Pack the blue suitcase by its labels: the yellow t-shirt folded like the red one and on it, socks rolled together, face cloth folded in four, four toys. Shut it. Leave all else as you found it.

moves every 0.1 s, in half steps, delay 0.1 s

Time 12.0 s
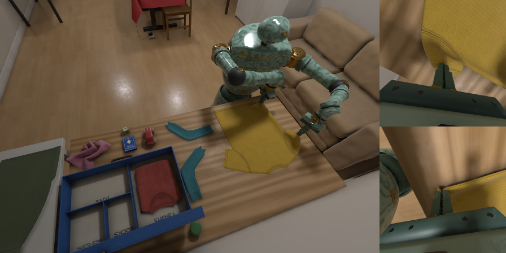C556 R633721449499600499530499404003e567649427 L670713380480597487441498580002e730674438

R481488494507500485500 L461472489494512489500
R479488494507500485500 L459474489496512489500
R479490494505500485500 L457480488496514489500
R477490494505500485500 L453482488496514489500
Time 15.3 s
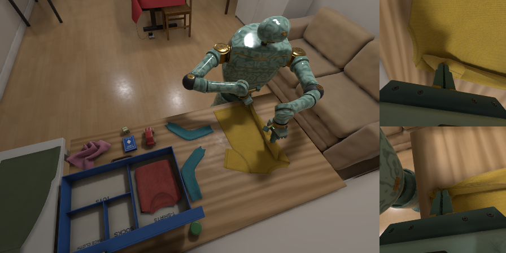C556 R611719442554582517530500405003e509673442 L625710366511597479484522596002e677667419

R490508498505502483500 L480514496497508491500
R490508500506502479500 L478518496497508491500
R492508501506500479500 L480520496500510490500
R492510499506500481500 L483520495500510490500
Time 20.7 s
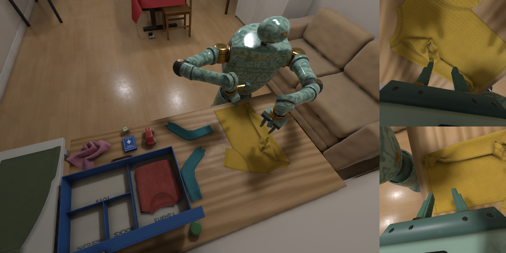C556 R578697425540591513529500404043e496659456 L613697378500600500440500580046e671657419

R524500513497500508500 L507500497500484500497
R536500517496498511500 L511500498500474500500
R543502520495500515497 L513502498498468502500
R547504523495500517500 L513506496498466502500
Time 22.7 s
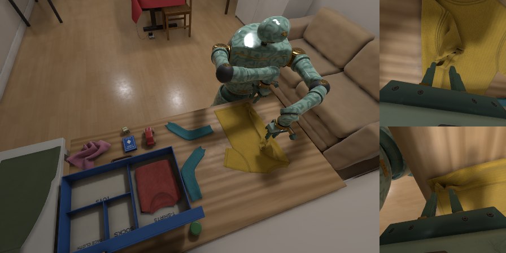C556 R614712443484599495530500405029e554645428 L625713374500600500402500478033e681659419

R525564517 L511556496
R518556513 L507550497
R513540508 L505534497
R505520505 L502516500
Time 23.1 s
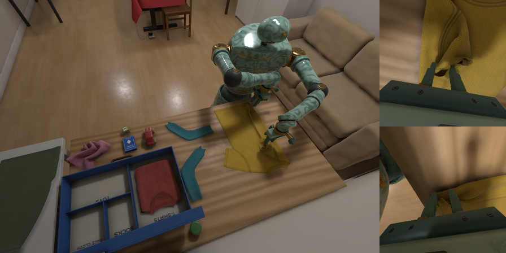C556 R619724446480598494530500404029e564651426 L627724372500600501405500470033e682665419

L500504502498500500497
hold
hold
hold
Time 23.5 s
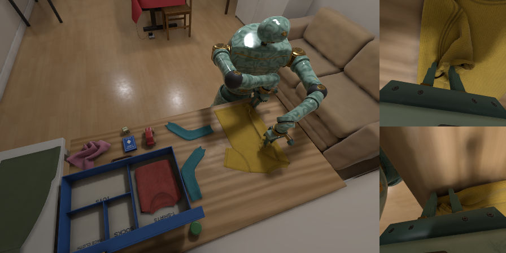C556 R620726447481598493530499405029e565653426 L627726372500600500404500470030e683666419

hold
R494500499 L500498500500500502497
R488500498500500502500 L498498500500500502490
R482502497 L496500499
R476502496500500502497 L494500501500500500492
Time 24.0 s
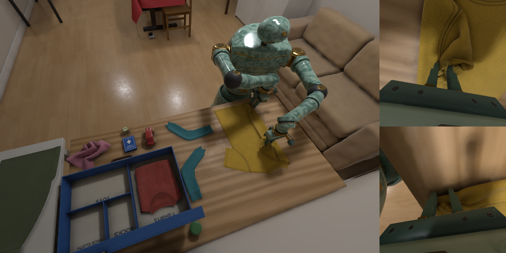C556 R618727446481598493530500405029e564653426 L627726372499600500404499470020e683667419

R475502493502500500500 L492498501
R475500493502500498500 L492498499500500500496
R475498493501500496500 L494498499
R477496494501500494500 L494498499500500500495
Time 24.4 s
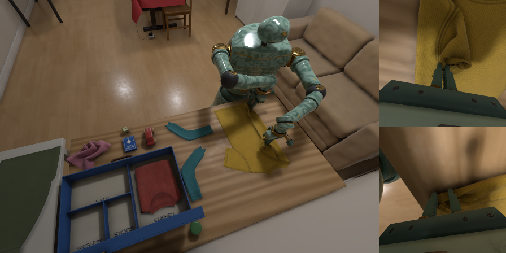C556 R613727445481598494530500404026e559653426 L626726372499600500404499470006e681667419

R477496494501500492500 L494498499
R476496496503500492500
R476496496504500491503 L498500502
R478494496502500490500
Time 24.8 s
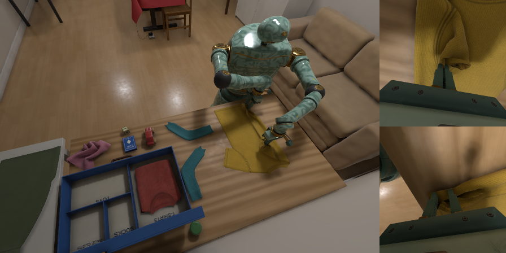C556 R609726444485599495530500405026e549653426 L625726371499600500404499470003e680667419

R476494496502500490497
R476494496504500489500
R476496496504500489500 L500496500
R479496494502500488500
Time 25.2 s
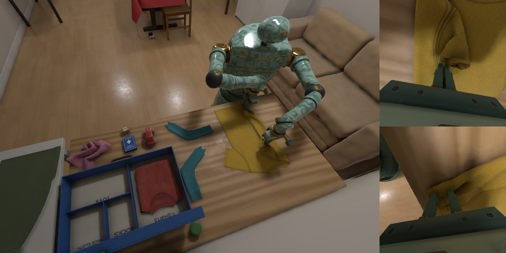C556 R604725442494600498530500405026e538654428 L625726371499600500404499470003e680667419

R478496496502500488500 L498494500500494500500
R476496496504500489500 L498494500500490500500
R476496496504500491500 L494490499500488500500
R477496494504500491503 L492486497500486500500
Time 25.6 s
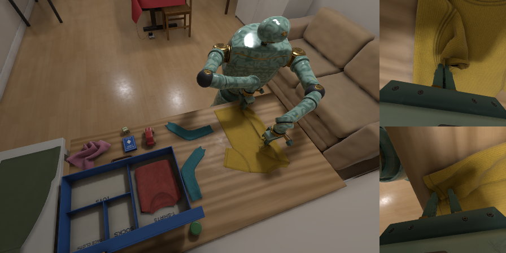C556 R599725441503600501530500405026e527656432 L624726371499600500406499467003e679666419

R477498494504500489500 L491480494500486500500
R478498496502500488500 L487478494500486500500
R478498496502500490500 L485478493500486500500
R481498494501500492500 L487480494500488500500
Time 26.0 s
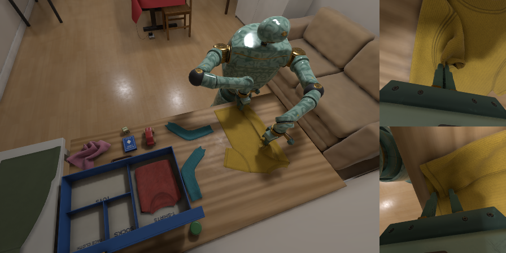C556 R594724440511599503530500405029e517659437 L622722370499600500409499458003e676664419

R485498495503502494500 L491482494500492500500
R490498498503500494500 L495486495500494500500
L496492497
L498498500498498500500
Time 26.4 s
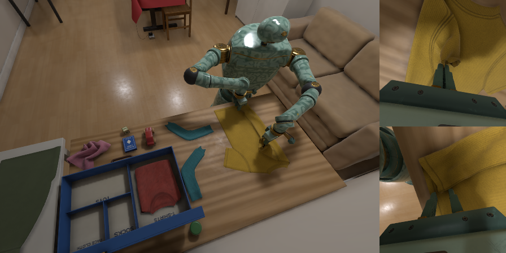C556 R591724439516599505530500405029e511660441 L620719368499600501412500452003e672662419

hold
hold
hold
hold
R496490499 L496498501498496500500
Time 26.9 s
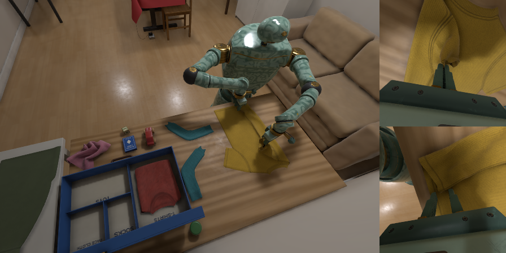C556 R591724439516598506530500405029e511660441 L620719368499600500413499451003e672662419

R493480495500502500503 L490498498494492499500
R487470492500502498500 L482498497490488498500
R486464489501500496505 L478500496488486500500
R484462487 L477500494488486500500
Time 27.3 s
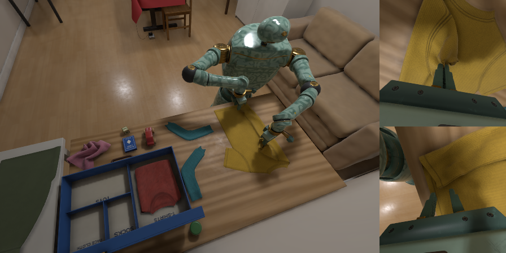C556 R590721438517598506529500404032e509659443 L618719368500600496415498447003e671662419

R484462485500500498500 L477500494486484499500
R483464483499498496500 L479500494486484501500
R483464481499494496503 L479502494486484501500
R482466478499488496500 L479506494484484501500
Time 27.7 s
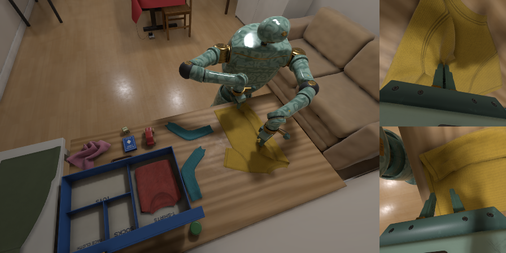C556 R586712434520598506531499405037e505655447 L613719366502599486423492437003e668661419

R482466476497486495500 L481510494484484501500
R484468477497484495500 L483512495483484503500
R484470477499486496503 L483512495483486503500
R487478479499488496500 L487510496487490502500
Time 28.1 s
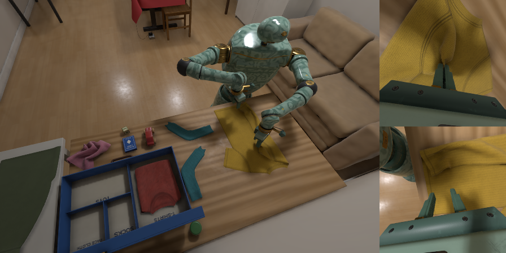C556 R583706429523597506539497408037e502653450 L609721365503597476430485430003e666661420

R490484486498492498500 L491508496492492501500
R495492493 L496504499
hold
L500498500
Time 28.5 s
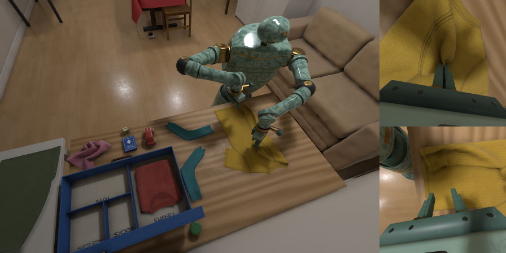C556 R580702426524597507545495411040e501652451 L607723364504595470434480427003e664662420

hold
hold
L503500505500502500500
L508504510502506500500
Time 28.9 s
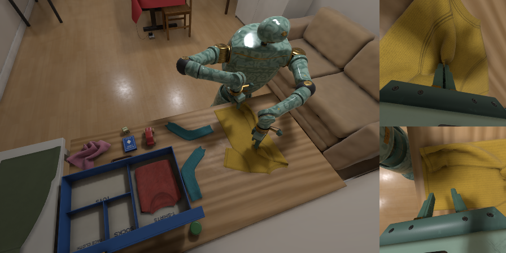C556 R581702426524597507545495411040e501652451 L607723364504595470434480428003e664662420

L512506512504510499500
L516508515507512497500
L518508515509512497500
L518506515509512497500
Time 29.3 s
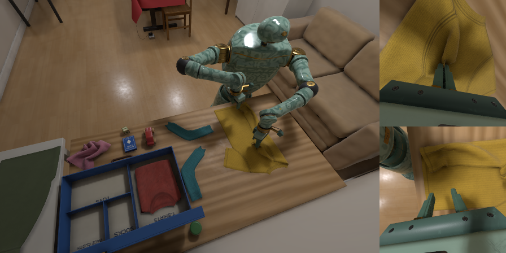C556 R581702426524597507545495411040e501652451 L609725366503596472429482431003e668662419

L520504516507510497500
L520502516507510497500
L516500511506508499500
L511498508
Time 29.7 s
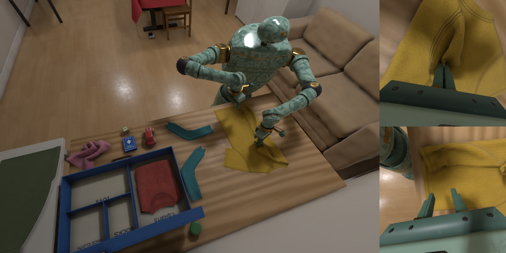C556 R581702426524597507545495411040e501652451 L613726369503597477423487437003e672662419

L505500505502502500500
L502498502
hold
hold
hold
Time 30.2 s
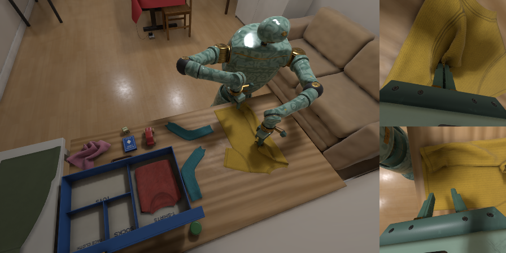C556 R581702426524597507545495411040e501652451 L614726370502598479422488438003e674662419

L502490500502502498500
L504482503
L508472503504504499500
L511466504506504499500
L513462504506506499500
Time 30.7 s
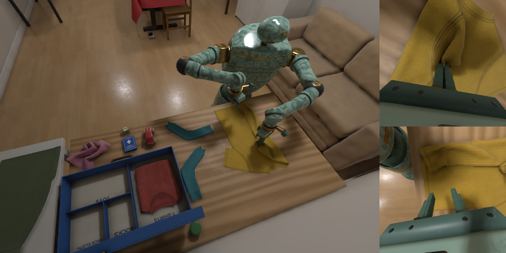C556 R581702426524597507545495411040e501652451 L615723370502598481421490439003e675661419

L513464504506506499500
L515464505506506499500
L519466508506506499500
L523468508508508499500
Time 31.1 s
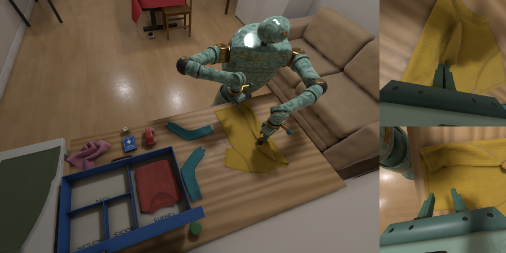C556 R581702426524597507545495411040e501652451 L618715371502599485419493442003e677657419

L523468508508510499500
L525470509506510499500
L526474511506510499500
L530478512508508499500
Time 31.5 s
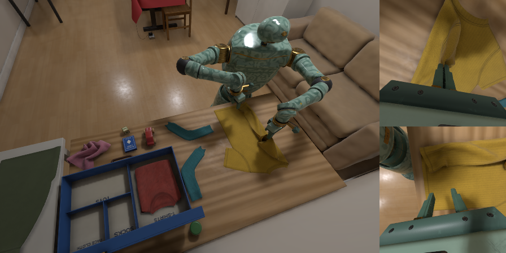C556 R581702426524597507545495411040e501652451 L623709372501599490415495447003e681654420

L532480512510508500500
L535484510510508500500
L535488510510506500500
L529492509508504499500
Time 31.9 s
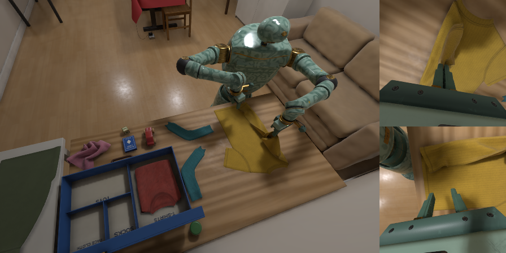C556 R581702426524597507545495411040e501652451 L628705374501600495412498452003e687652420

L519494508
L509498506
L504498503502500500500
hold
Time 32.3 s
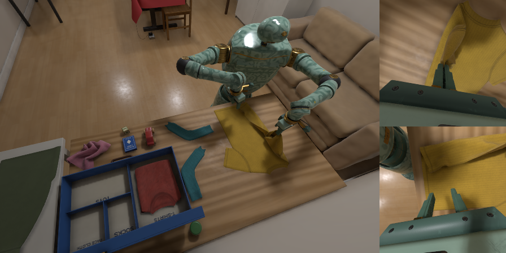C556 R581702426524597507545495411040e501652451 L634704376500600499411500454003e690651421

hold
hold
hold
L509498504
L519496508
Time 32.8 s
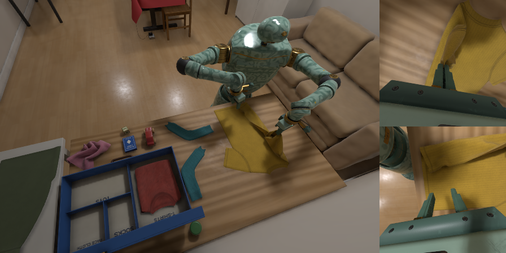C556 R581702426524597507545495411040e501652451 L634704376500600500411500454003e690652421

L523494508
L517496505498500500500
L498504500498498500500
L477510494496496499500
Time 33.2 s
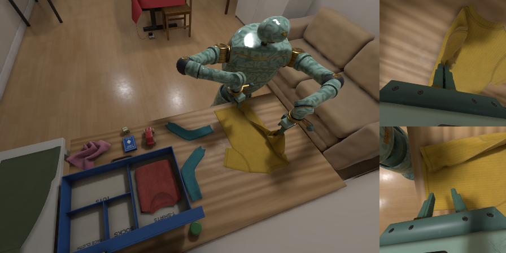C556 R581702426524597507545495411040e501652451 L638703377500600499411499454003e695651422

L463516489
R500498502 L462516487496498499500
L466518488494496499500
L467522490492496499500
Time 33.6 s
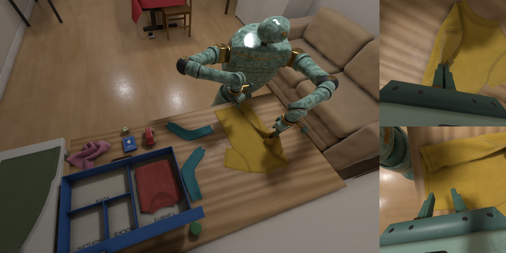C556 R581702426524597507545495411040e501652451 L630707375501600497413499452003e688653420

L469524490492498501500
L470526488492498501500
L471528491492496501500
L473530491492496499500
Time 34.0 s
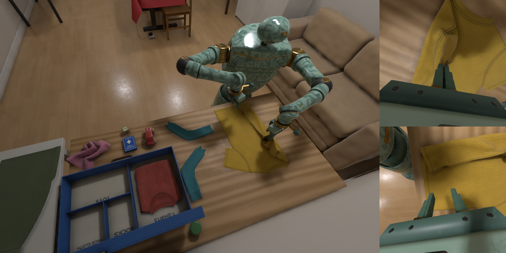C556 R581702426524597507545495411040e501652451 L624712372501600492414497449003e682656419

L475530491492498501500
L477532494492498501500
L479532494492496501500
L480532496492496501500
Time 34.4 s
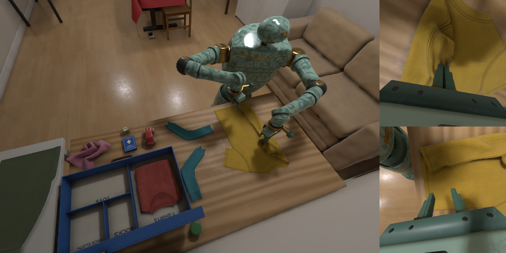C556 R581702426524597507545495411040e501652451 L619719370502599487415495448003e677660419

L486526498
L490518498496498499500
L496510499
hold
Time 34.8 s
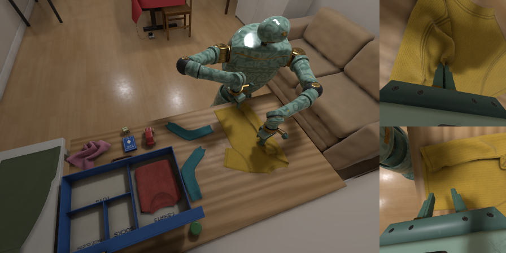C556 R581702426524597507545495411040e501652451 L616725369503599483416493446003e674663419

hold
hold
hold
L500498502500500502510
L500498502500500502506
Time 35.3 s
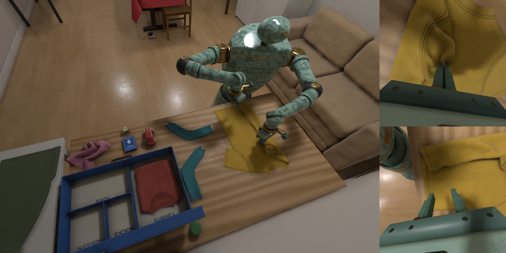C556 R581702426524597507545495411040e501652451 L616725369503599483416493446003e674663419

hold
hold
L500498500500500500513
L498498500
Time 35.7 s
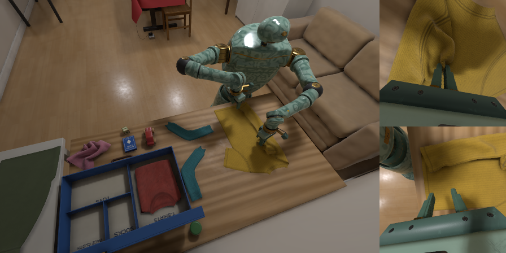C556 R581702426524597507545495411040e501652451 L616725369502599483416492446007e675663419

L496498499500500500512
L496484501
L494464499
L495450503502508498500e497468506
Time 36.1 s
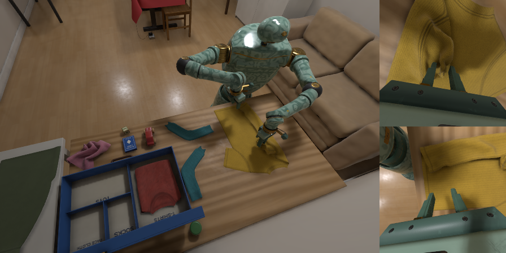C556 R581702426524597507545495411040e501652451 L615724369502599483416492446031e674663419

L501444508504518499500
L509448518509526497500
L517456530511532498500
L523464543511534498500
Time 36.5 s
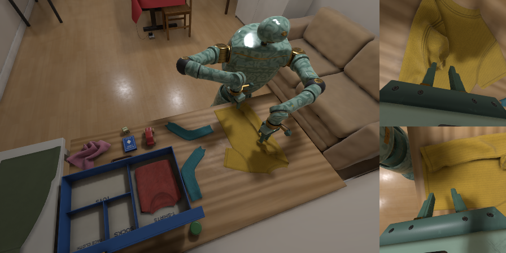C556 R581702426524597507545495411040e501652451 L615713371501599486411495456031e674657419

L527468552511534498500
L530472556513532498500
L534478559513532498500
L536482561510534500500
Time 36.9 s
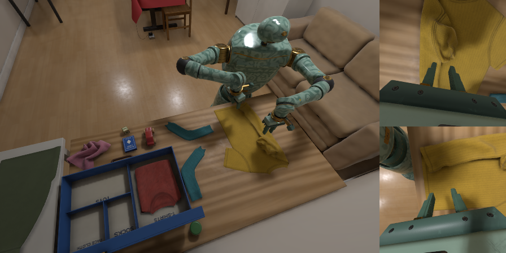C556 R581702426524597507545495411040e501652451 L620706381500600493402498479031e684653420

L536484561510534500500
L538486560506534501500
L540488560502534502500
L545490563500534502500
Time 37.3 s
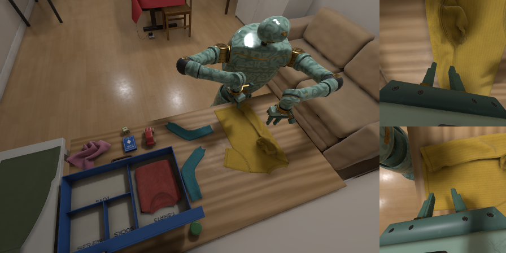C556 R581702426524597507545495411040e501652451 L628703393498600498400498503031e695651422

L549490566500536502500
L553490568499536504500
L556492571499534504500
L558494573499534504500
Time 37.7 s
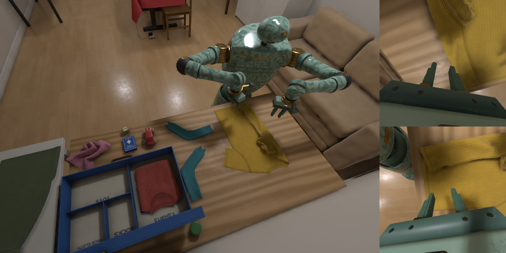C556 R581702426524597507545495411040e501652451 L638701406495600497404496529031e710652427

L560496574499534504500
L550498562500528502500
L537500545500520502500
L520500526e522512514
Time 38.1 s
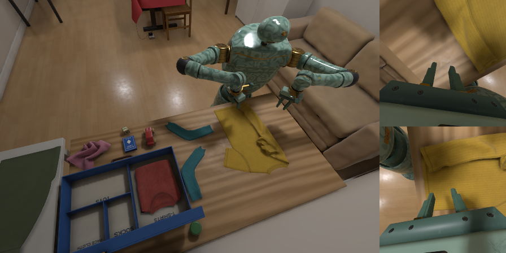C556 R581702426524597507545495411040e501652451 L649700421492600496414494550031e725654435

L508500512502504500500
hold
hold
hold
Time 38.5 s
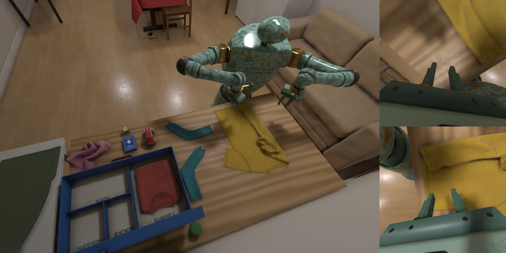C556 R581702426524597507545495411040e501652451 L652700424491600497416494555031e728655437

B500498502
B499492508
B499484516
B498476524
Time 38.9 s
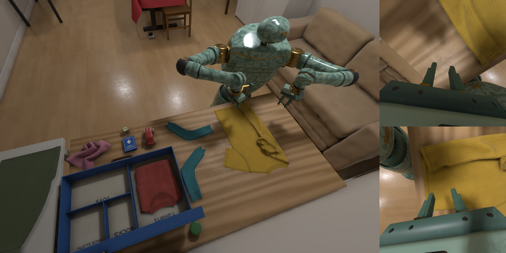C556 R580702425524597508546495411040e501652450 L652700425491600497416494553031e727655438

B498469531
B498462538
B498455545
B498449551
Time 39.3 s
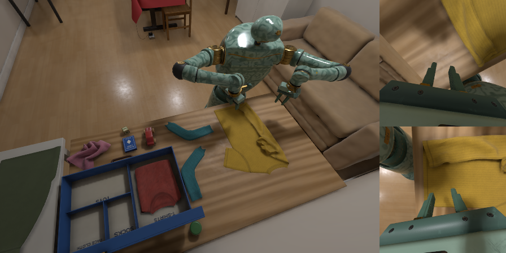C556 R577702423523597510555495416040e496652441 L648700430491600496411494545031e723655449

B498444555
B498440559
B498437563
B498434565
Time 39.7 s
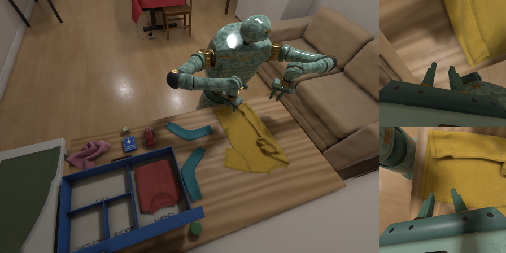C556 R572702419521597514568495426040e489652424 L641700437492600495405494529031e712655468

B498433566
B499433567
B499433566
L502500500 B498435565
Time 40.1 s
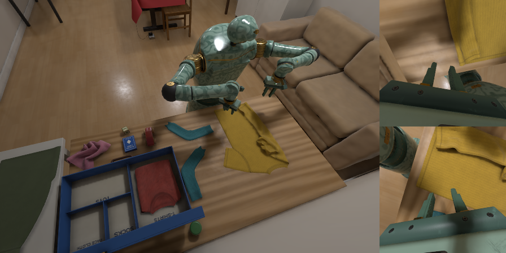C556 R567702413518597517581495441040e485652402 L631700444493600493401494510031e695655488

B498438562
B498441559
B498445554
B498450549
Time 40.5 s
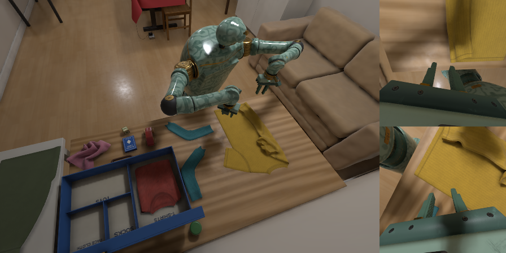C556 R564702407515597520590495457040e485652380 L622700449494600492401494492031e676655504

B498456544
B498462537
B498470530
B499477523
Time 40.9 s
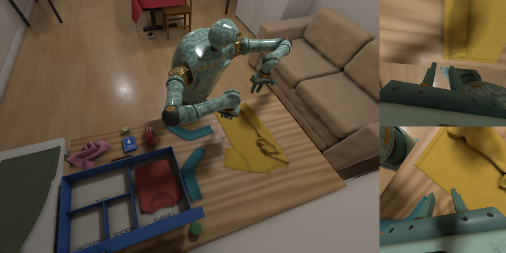C556 R562702402512597522595495468040e488652365 L614700451495600492402494480031e661655512

B499485515
B499493507
hold
hold
